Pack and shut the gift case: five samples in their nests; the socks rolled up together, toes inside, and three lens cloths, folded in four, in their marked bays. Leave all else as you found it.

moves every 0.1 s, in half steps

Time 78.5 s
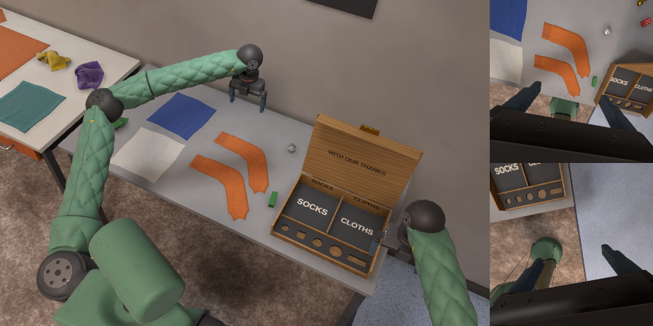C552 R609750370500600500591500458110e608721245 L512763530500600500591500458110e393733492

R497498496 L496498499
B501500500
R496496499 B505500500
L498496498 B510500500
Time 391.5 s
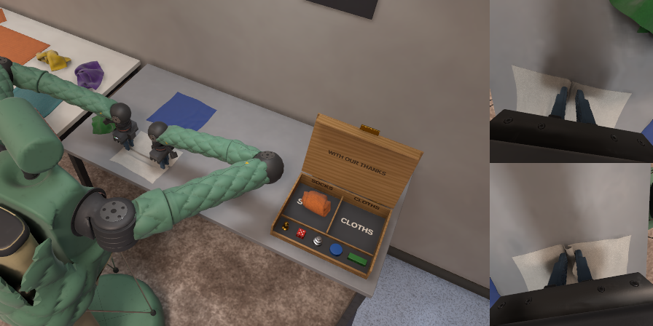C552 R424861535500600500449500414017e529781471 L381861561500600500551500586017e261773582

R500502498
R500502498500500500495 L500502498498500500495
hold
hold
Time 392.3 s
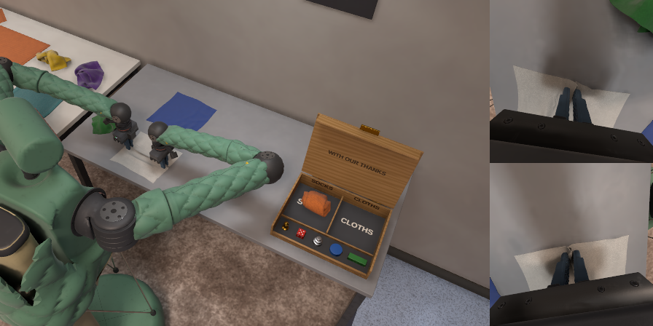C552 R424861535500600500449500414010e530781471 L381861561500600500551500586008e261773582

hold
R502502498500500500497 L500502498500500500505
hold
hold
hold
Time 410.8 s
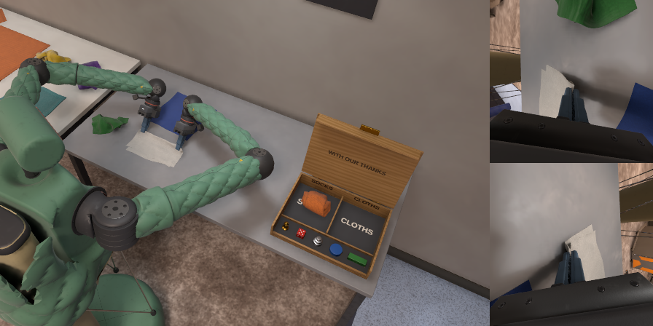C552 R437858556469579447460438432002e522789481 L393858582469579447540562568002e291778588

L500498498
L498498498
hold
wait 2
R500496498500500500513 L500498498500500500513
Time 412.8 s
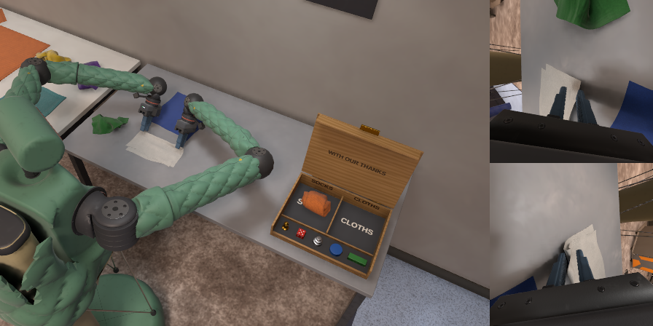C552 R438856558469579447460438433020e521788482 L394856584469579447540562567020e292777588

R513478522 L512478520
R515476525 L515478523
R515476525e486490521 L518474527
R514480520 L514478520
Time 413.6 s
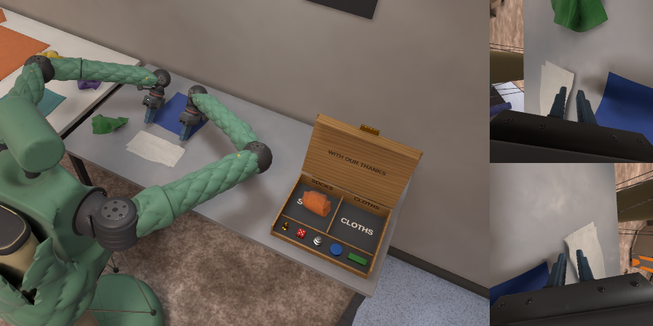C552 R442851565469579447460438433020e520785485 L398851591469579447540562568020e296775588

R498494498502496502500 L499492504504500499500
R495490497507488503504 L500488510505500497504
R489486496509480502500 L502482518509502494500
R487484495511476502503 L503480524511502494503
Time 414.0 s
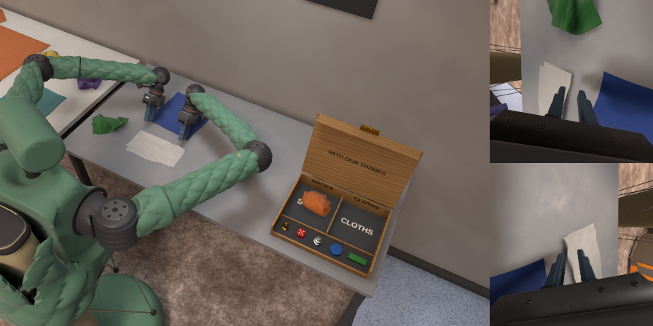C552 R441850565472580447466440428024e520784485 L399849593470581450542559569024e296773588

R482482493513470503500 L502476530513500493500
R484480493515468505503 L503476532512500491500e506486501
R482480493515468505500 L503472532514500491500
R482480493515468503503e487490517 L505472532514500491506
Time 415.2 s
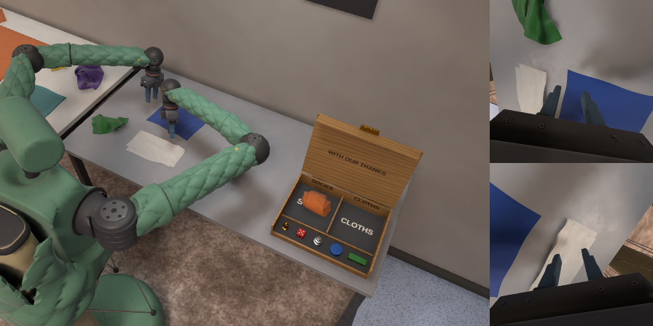C552 R429841563496594465531468411042e517778489 L402835615486596477550527582042e290762588

R476492495515468505500 L510480527511500494500
R476494495513468503500 L509482525511500494500
R474494495515468503500 L509482525511500494500
R474496493515468505503 L511484522509500494503
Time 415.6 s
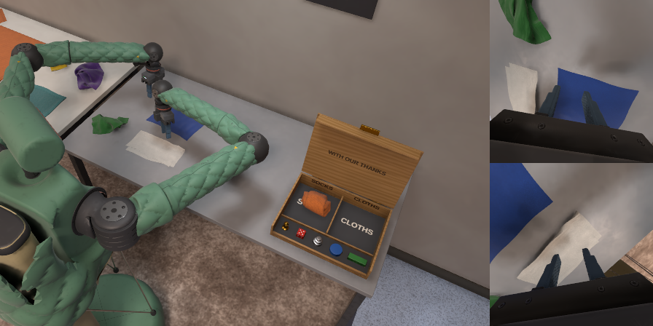C552 R424840562500597475552478418045e516778490 L404832620491598484552519584045e290760588

R474498493515468505500e493500507 L511484522509500494500
R472500494513468505500 L511484522511500494500
R473500495513468503500 L510484520511500494500
R472502494515468503503 L510486520509500496503
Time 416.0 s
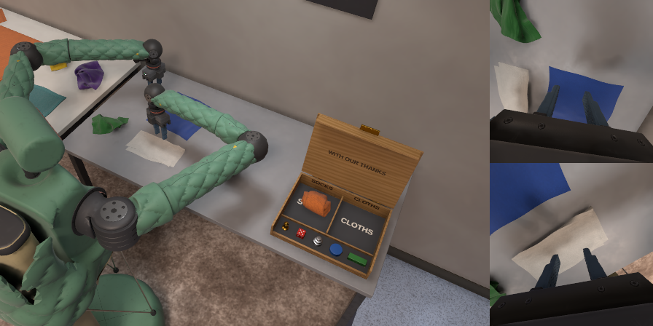C552 R419841561502599485571488431048e516777491 L406830625495599491552511585048e290759588

R472502494515470505500 L513488522509500496500
R470502494515468505500 L513486522509502494500
R472500494513470505500 L512486520509502494500
R474500493513474503500 L510488516509500494500
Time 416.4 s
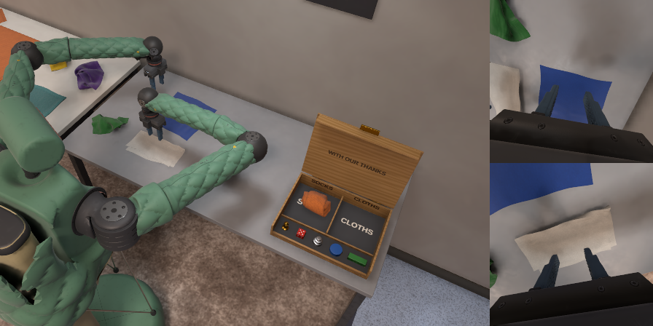C552 R413841560501600496585497447048e515778491 L408828630499600497553503585048e290758588

R483500495511480502500 L509490512
R487498497507486503503 L504492507504500497503
R495498497502492502500 L503494504504500499500
R499498496
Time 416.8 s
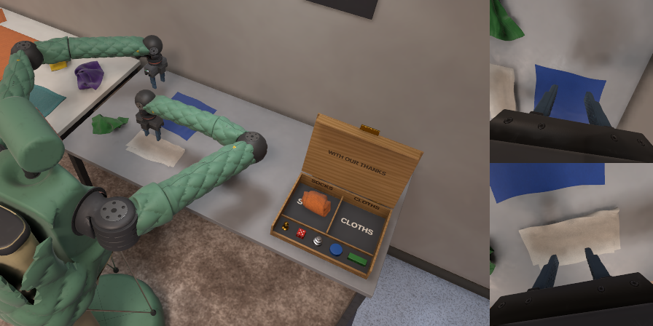C552 R410842560500600500589500455051e515779491 L409827632500600500553500585051e290757588

hold
hold
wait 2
R502506498
R502514500
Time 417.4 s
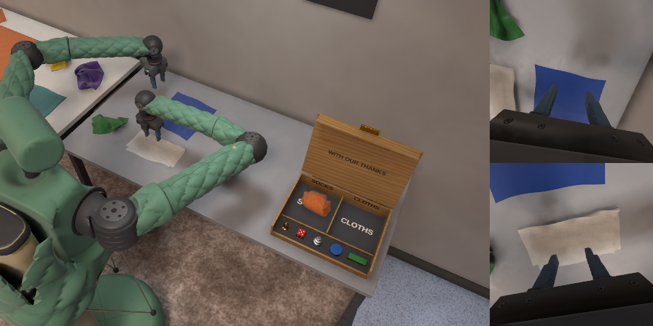C552 R410843560500600500589500455051e515779491 L409827632500600500553500585051e290757588

R502524500
R500532500
R500534498
R500534498
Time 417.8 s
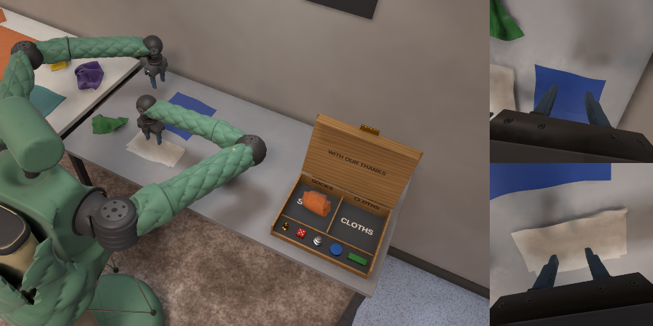C552 R410850561500600500589500455051e515783491 L409827632500600500553500585051e290757588

R502530500
R502528498
R502526498
R500524498
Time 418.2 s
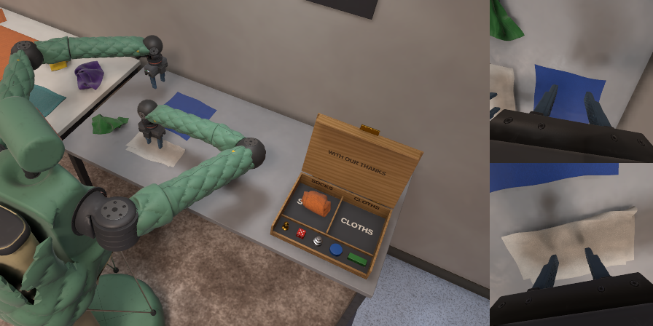C552 R411856561500600500589500455051e514786491 L409827632500600500553500585051e290757588

R500520500
R500516498
R502514498
R502512498
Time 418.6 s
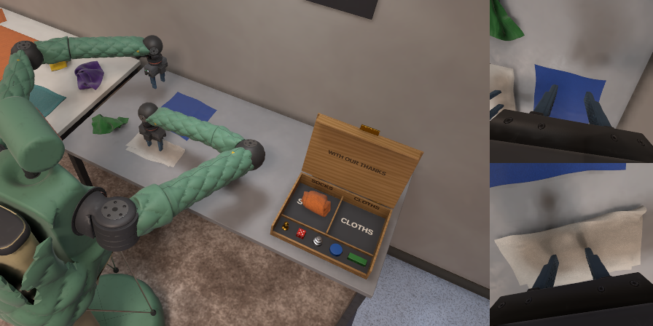C552 R411860561500600500589500455051e514788491 L409827632500600500553500585051e290757588

R502508498
R500506498
R500502498500500500497
hold
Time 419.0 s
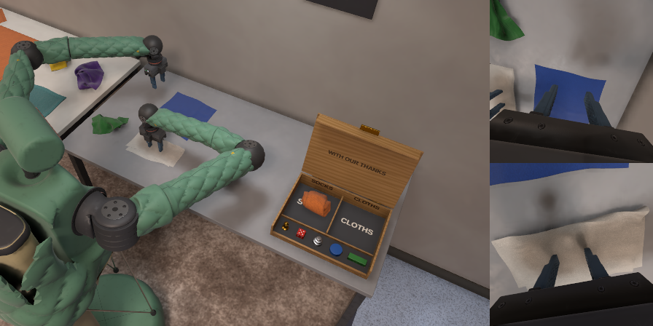C552 R411861561500600500589500455049e514789491 L409827632500600500553500585051e290757588

hold
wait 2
R502500498500500500497
hold
hold
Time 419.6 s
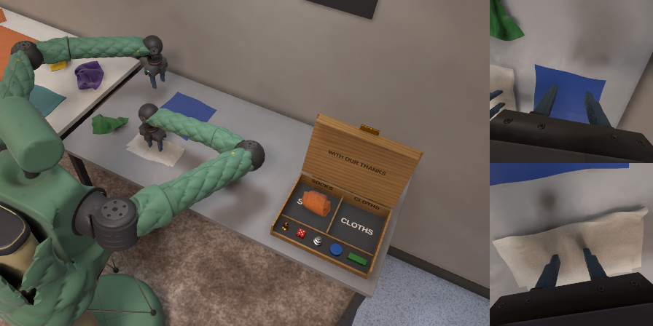C552 R411861561500600500589500455045e514789491 L409827632500600500553500585051e291757588

hold
R500500498500500500496
hold
hold
hold
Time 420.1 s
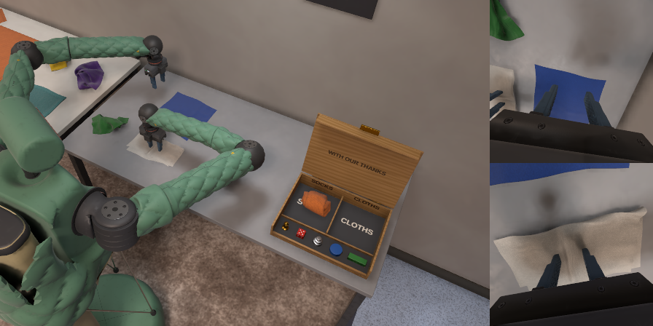C552 R411861561500600500589500455041e514789491 L409827632500600500553500585051e291757588

R501500496502500500496
hold
hold
hold
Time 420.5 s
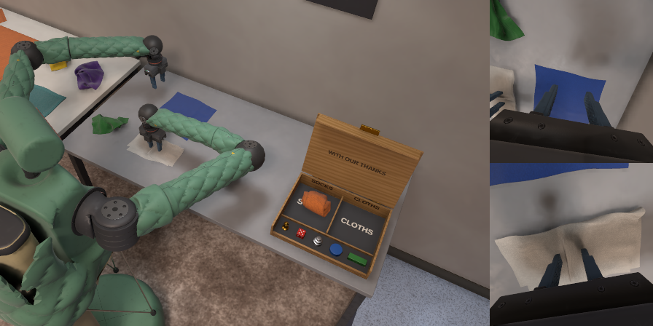C552 R411861561500600500589500455037e514789491 L409827632500600500553500585051e291757588

R500500498498500500495
hold
hold
hold
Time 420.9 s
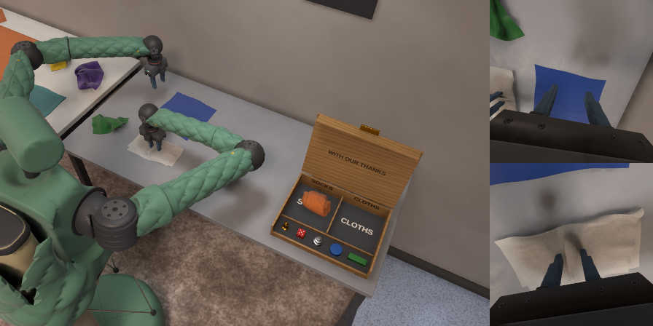C552 R411861561500600500589500455032e514789491 L409827632500600500553500585051e291757588

R502500498502500500496
hold
hold
hold
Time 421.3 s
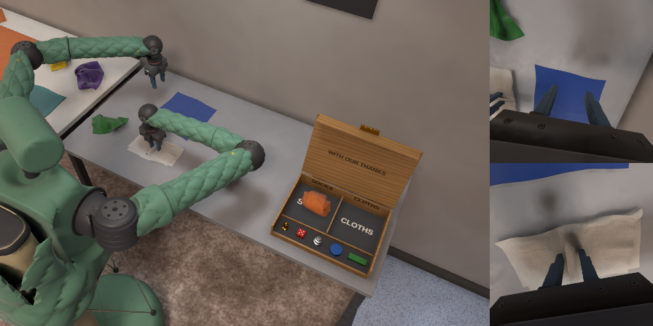C552 R411861561500600500589500455029e514789491 L409827632500600500553500585051e291757588

R500500498500500500496
hold
hold
hold
R501500496500500500495
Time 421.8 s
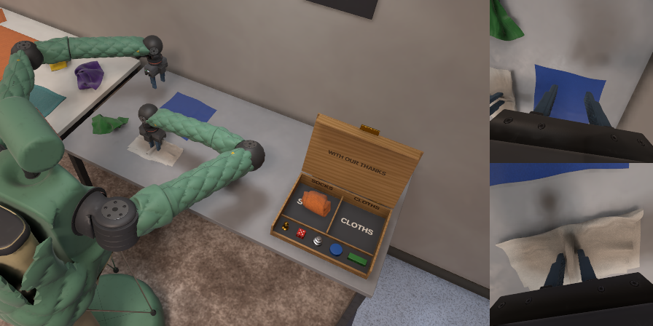C552 R411861561500600500589500455025e514789491 L409827632500600500553500585051e291757588

hold
hold
hold
R500500498500500500496
hold
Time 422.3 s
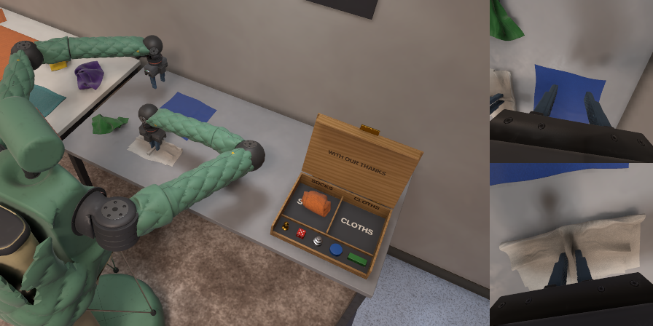C552 R411861561500600500589500455016e514789491 L409827632500600500553500585051e291757588

hold
hold
R502500498500500500496
hold
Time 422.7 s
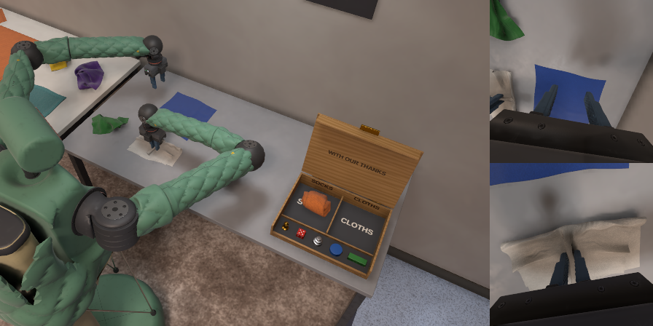C552 R411861561500600500589500455012e514789491 L409827632500600500553500585051e291757588

hold
hold
R502500498500500500497
R502500498500500500505
hold
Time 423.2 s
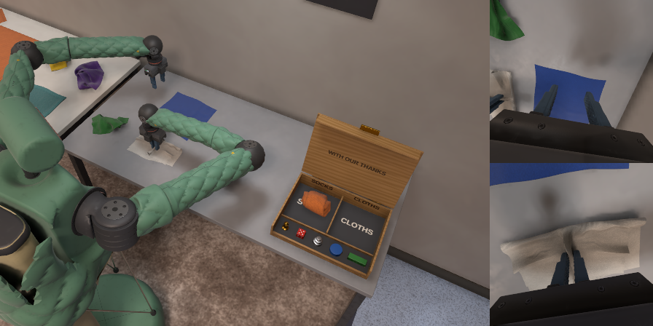C552 R411861561500600500589500455010e514789491 L409827632500600500553500585051e291757588

hold
R499500496500502500504
hold
R502500498500500500490
hold
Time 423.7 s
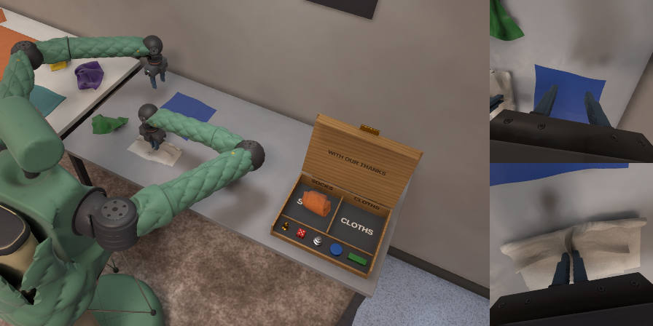C552 R411861561500600500589500455008e514789491 L409827632500600500553500585051e291757588

hold
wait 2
R501500496500500500510
R501500496500500500505
hold
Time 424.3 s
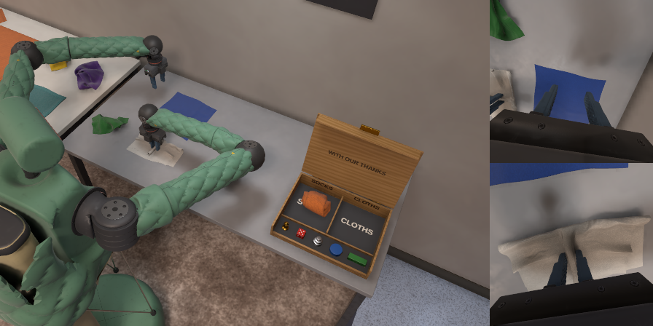C552 R411861561500600500589500455014e514789491 L409827632500600500553500585051e291757588

R500500498
hold
hold
R502500498500500500493
R502500498500500500493
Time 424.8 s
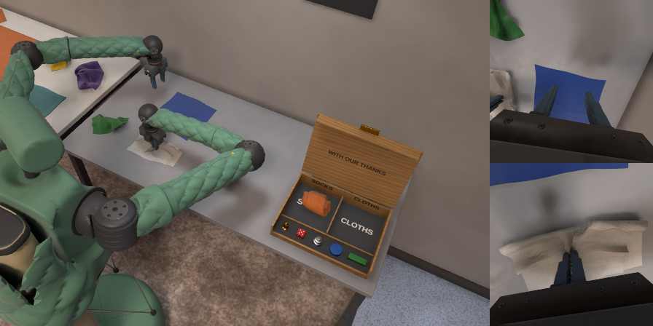C552 R411861561500600500589500455004e514789491 L409827632500600500553500585051e291757588

hold
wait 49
R500496498
R500488498
R500478498
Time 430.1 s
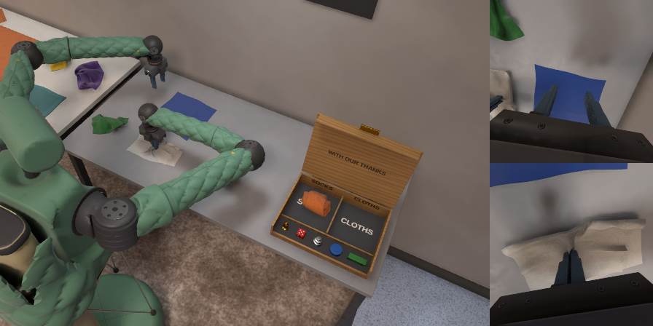C552 R411860561500600500589500455002e514789491 L409827632500600500553500585051e291757588

R501470496500500500495 L501496496
R501466496
R500464498e501480504
R500464498e499484504
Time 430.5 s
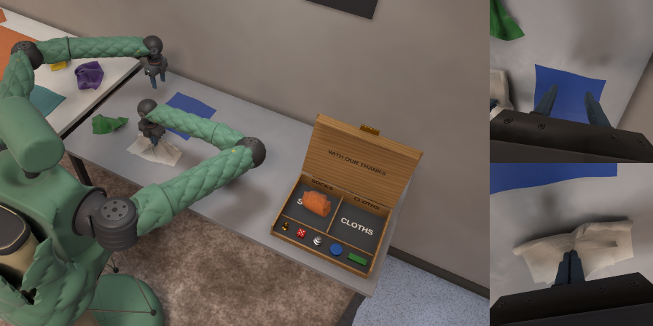C552 R411853561500600500589500455002e514785491 L409827632500600500553500585051e291757588

R500468498e497490505
R500476498
R502482498
R502490498
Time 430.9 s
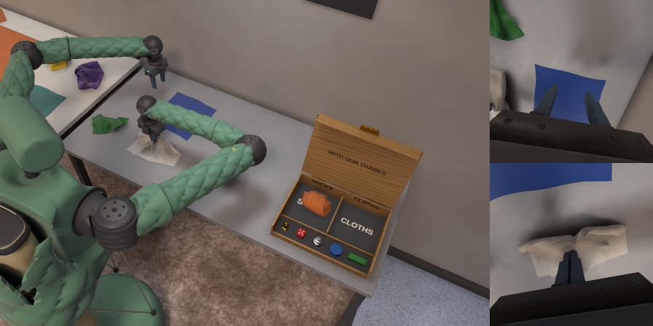C552 R411849561500600500589500455002e515783491 L409827632500600500553500585051e291757588

R502494498
hold
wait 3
R500502498
R500506498
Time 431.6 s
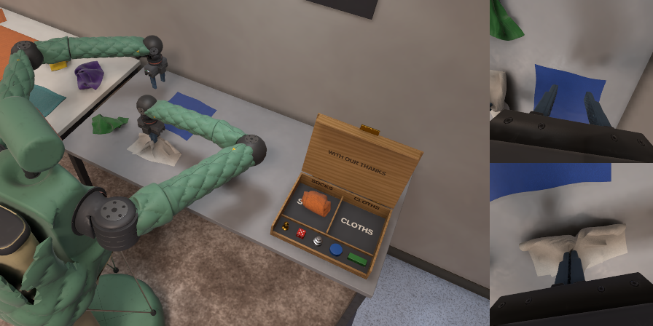C552 R411849561500600500589500455002e515782491 L409827632500600500553500585051e291757588

R499512496
R501516496
R502518498
R500518498
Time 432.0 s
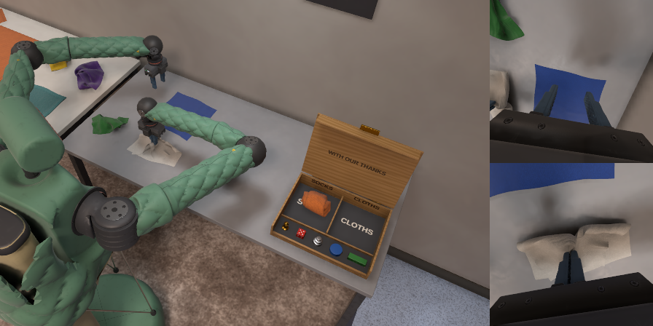C552 R411853561500600500589500455002e515784491 L409827632500600500553500585051e291757588

R500516498
R500516498
R502514498
R500512498
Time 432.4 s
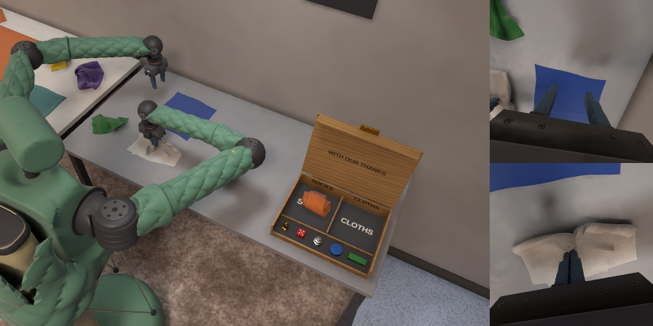C552 R411857561500600500589500455002e514787491 L409827632500600500553500585051e291757588

R500510498
R500510498
R502510498
R502508498
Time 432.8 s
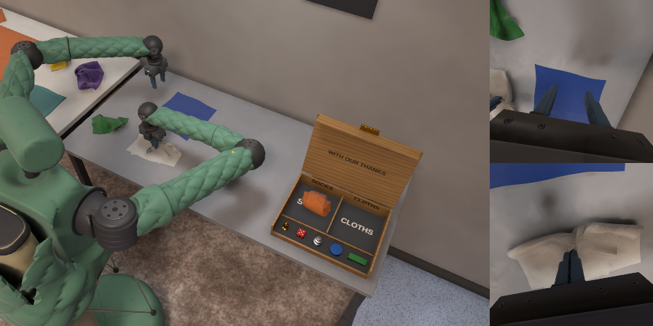C552 R411859561500600500589500455002e514788491 L409827632500600500553500585051e291757588

R502506498
R500504498
R499504496
hold
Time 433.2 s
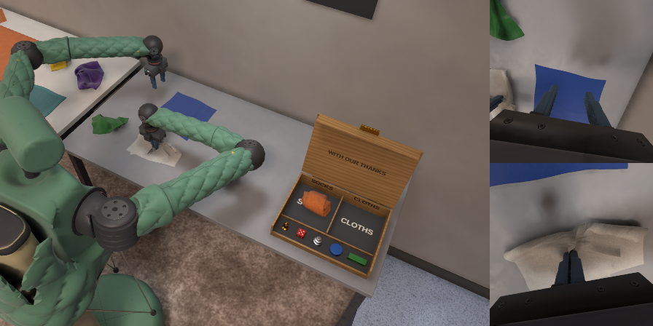C552 R410861561500600500589500455002e514789491 L409827632500600500553500585051e291757588

R502500498
hold
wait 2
R500500498500500500511
hold
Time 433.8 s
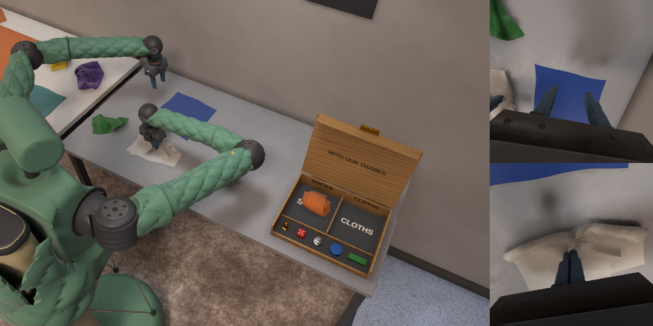C552 R410861561500600500589500455011e514789491 L409827632500600500553500585051e291757588

hold
hold
R502498498500500500508
hold
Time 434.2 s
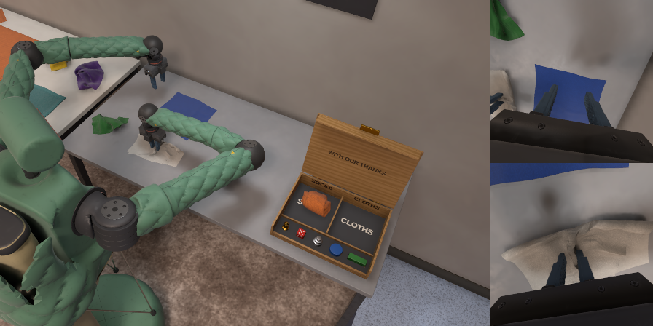C552 R411861561500600499589500455021e514789491 L409827632500600500553500585051e291757588

R502498498500500500508
hold
R500498498502500500508
hold
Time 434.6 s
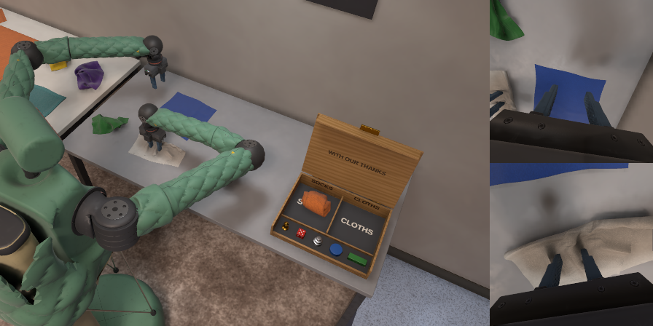C552 R411861561500600500589500455036e514789491 L409827632500600500553500585051e291757588

R502498498500500502507
hold
R502500498500500500507
hold
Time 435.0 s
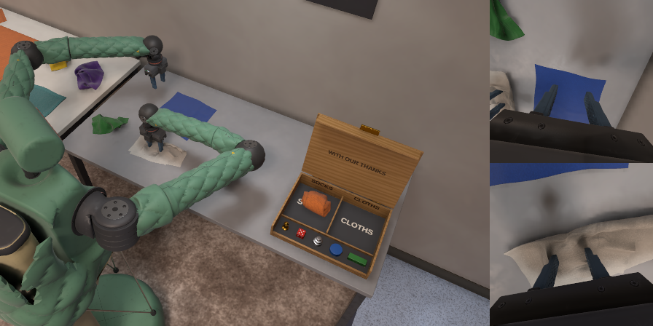C552 R411861561500600500589500455050e514789491 L409827632500600500553500585051e291757588

hold
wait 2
R500492498
R499486496
R500478492500498500500
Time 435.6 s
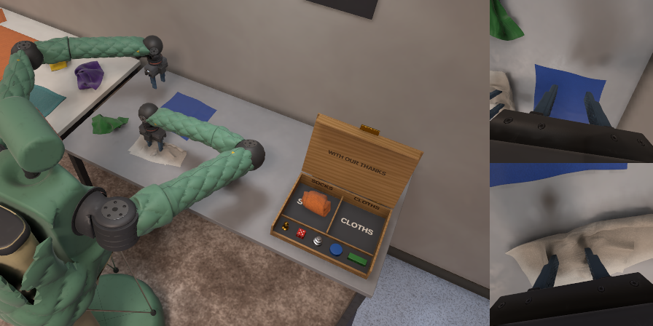C552 R411860561500600500589500455050e514788491 L409827632500600500553500585051e291757588

R503474485500494500500
R505480476500490500500
R508490470500488500500
R508498470500486500500
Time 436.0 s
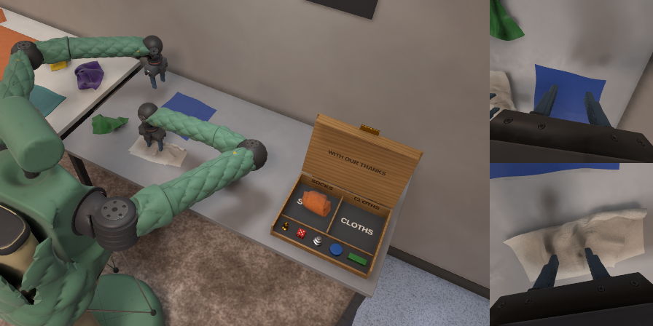C552 R411857558500600500591500459050e516786489 L409827632500600500553500585051e291757588

R507502474500488500500
R504508481500492500500
R502512489
R501514494
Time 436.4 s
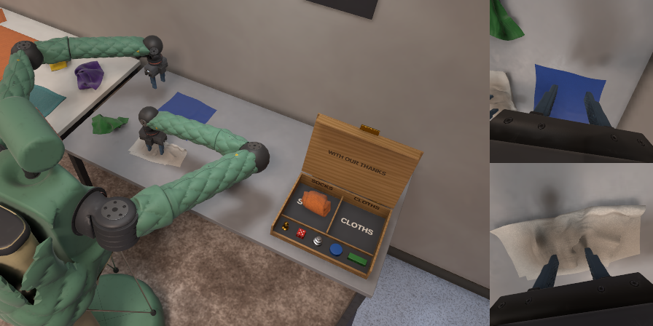C552 R412859553500600500594500466050e518787487 L409827632500600500553500585051e291757588

R501512496
R500508498
R500504498
R500502498
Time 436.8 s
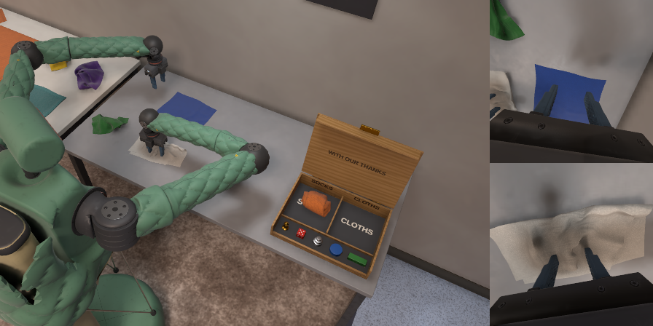C552 R412861553500600500594500466050e518788487 L409827632500600500553500585051e291757588

hold
hold
R504498497500500500507
R507498494500500500515
R509498494
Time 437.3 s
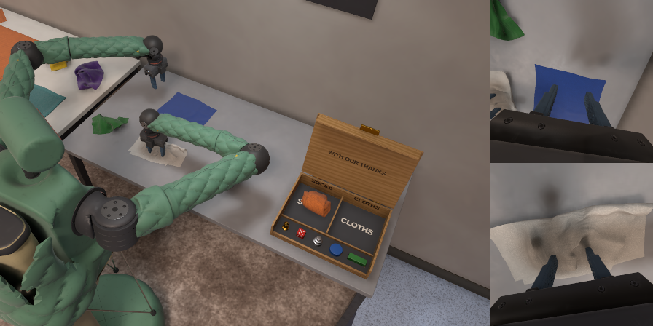C552 R413861553500600500594500466064e518789486 L409827632500600500553500585051e291757588

R509498494500500500508
R507498494
R507498494500500500508
R509498494
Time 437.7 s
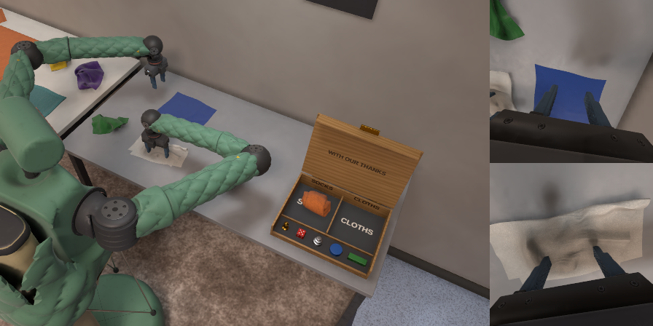C552 R415861552500600500594500466080e519788485 L409827632500600500553500585051e291757588

R509498496502500500507
R509498496
R509498494500500500508
R509498494
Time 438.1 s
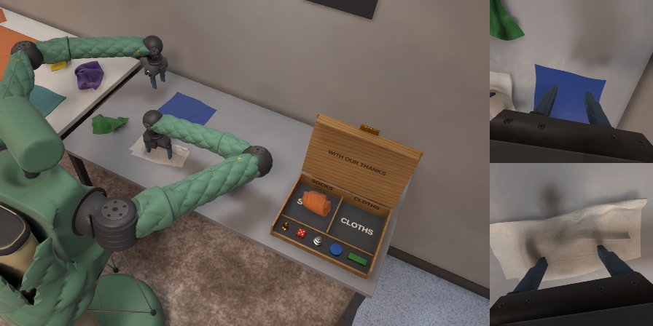C552 R417861551500600500594500466095e521788483 L409827632500600500553500585051e291757588

R507498494
R505498497
hold
hold
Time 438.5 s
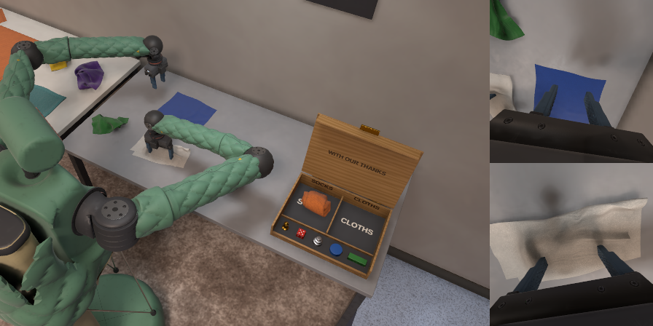C552 R418861551500600500594500466095e521788482 L409827632500600500553500585051e291757588

hold
R502498498500500500506
R505498495500500500512
R507498494
R507498494
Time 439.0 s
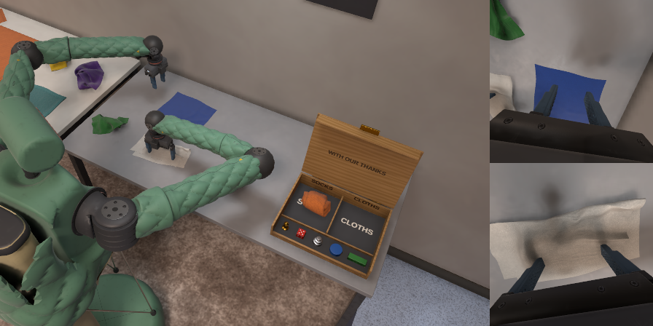C552 R419861551500600500594500466107e522788481 L409827632500600500553500585051e291757588

hold
hold
hold
R500494498
R500488500
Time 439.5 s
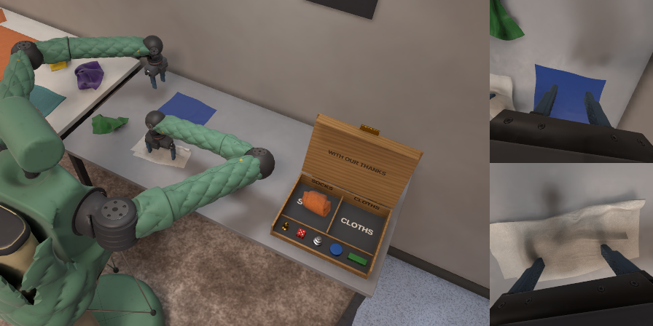C552 R419861550500600500594500466107e522788481 L409827632500600500553500585051e291757588

R499480504
R498476509500502500500
R497482515
R496492519500504500500e489496517
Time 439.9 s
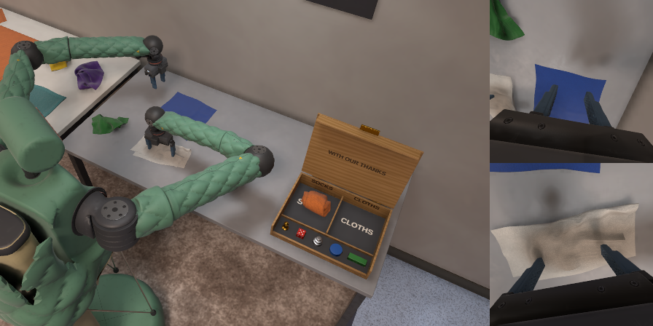C552 R419857553500600500594500465107e522786482 L409827632500600500553500585051e291757588

R496500519500504500500
R495506517502504500500
R498510509
R500512502
